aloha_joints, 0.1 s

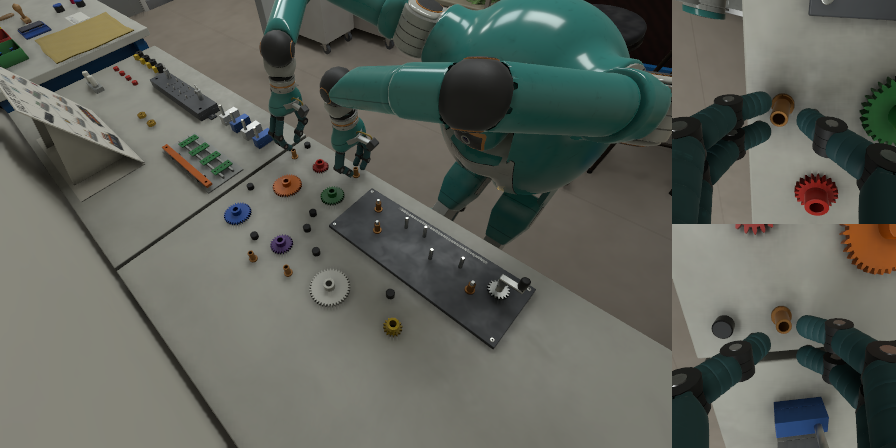R joints 132 108 -104 126 97 -75 37, 425 -357 55, 10 1 -100, 99 11 10, 17, tips 0 -18 146, 12 17 147, -12 16 146. L joints 143 13 -98 83 -58 68 97, 358 -180 33, -11 -1 -99, 99 11 -11, 17, tips 0 18 146, 12 -16 147, -12 -16 147. Torso joints 352. Base. Camera 747 326 639, -32 -52 -79, -77 62 -10
[2.504, 0.223, -1.715, 1.457, -1.006, 1.178, 1.690, 0.13, 0.000, 0.018, 0.146, 0.012, -0.016, 0.147, -0.012, -0.016, 0.147, 2.297, 1.881, -1.812, 2.200, 1.695, -1.306, 0.645, 0.14, 0.000, -0.018, 0.146, 0.012, 0.017, 0.147, -0.012, 0.016, 0.146, 0.352, 0.000, 0.000, 0.000]

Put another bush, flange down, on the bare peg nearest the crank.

[2.493, 0.216, -1.724, 1.458, -1.016, 1.164, 1.693, 0.14, 0.000, 0.017, 0.146, 0.012, -0.017, 0.147, -0.012, -0.016, 0.147, 2.297, 1.881, -1.812, 2.200, 1.695, -1.305, 0.645, 0.14, 0.000, -0.018, 0.146, 0.012, 0.018, 0.147, -0.012, 0.017, 0.146, 0.352, 0.000, 0.000, 0.000]
